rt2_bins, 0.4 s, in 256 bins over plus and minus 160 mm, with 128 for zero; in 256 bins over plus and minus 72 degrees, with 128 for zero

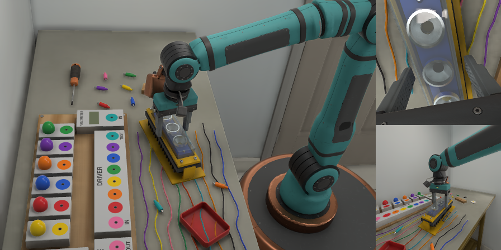R 591 88 76, 0 0 -100, 96 27 0, 70. Camera 772 1084 971, -17 -74 -65, -99 13 10

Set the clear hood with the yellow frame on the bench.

0 128 128 128 128 128 128 119
